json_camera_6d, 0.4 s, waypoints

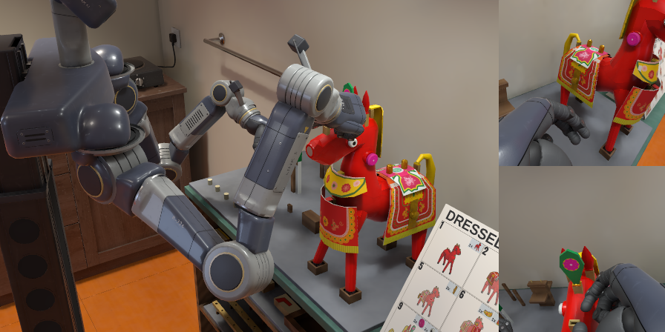R 151 -80 1134, -19 33 92, 95 -17 25, 5, tips 17 33 106, 18 62 108, 6 44 74, -10 40 67, -21 39 60. L 61 -3 1415, 2 93 -37, -100 4 4, 41, tips 15 -19 124, 23 -74 125, 6 -75 125, -10 -40 66, -21 -39 59. Base. Camera 832, -4 -90 -44
{"right": {"position": [0.151, -0.080, 1.134], "rotation": [-0.240, -0.928, 0.286, 0.953, -0.168, 0.253], "gripper": 0.005, "thumb": [0.017, 0.033, 0.106], "index": [0.018, 0.062, 0.108], "middle": [0.006, 0.044, 0.074], "ring": [-0.010, 0.040, 0.067], "little": [-0.021, 0.039, 0.060]}, "left": {"position": [0.061, -0.003, 1.415], "rotation": [-0.049, -0.369, -0.928, -0.999, 0.038, 0.038], "gripper": 0.041, "thumb": [0.015, -0.019, 0.124], "index": [0.023, -0.074, 0.125], "middle": [0.006, -0.075, 0.125], "ring": [-0.010, -0.040, 0.066], "little": [-0.021, -0.039, 0.059]}, "base": [0.000, 0.000, 0.000]}

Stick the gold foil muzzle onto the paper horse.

{"right": {"position": [0.151, -0.080, 1.135], "rotation": [-0.240, -0.928, 0.285, 0.953, -0.168, 0.254], "gripper": 0.005, "thumb": [0.017, 0.033, 0.106], "index": [0.017, 0.062, 0.108], "middle": [0.006, 0.044, 0.075], "ring": [-0.010, 0.040, 0.067], "little": [-0.021, 0.039, 0.060]}, "left": {"position": [0.029, 0.026, 1.482], "rotation": [-0.331, -0.046, -0.942, -0.943, -0.011, 0.332], "gripper": 0.041, "thumb": [0.015, -0.019, 0.124], "index": [0.023, -0.075, 0.125], "middle": [0.006, -0.075, 0.125], "ring": [-0.010, -0.040, 0.066], "little": [-0.021, -0.039, 0.059]}, "base": [0.000, 0.000, 0.000]}
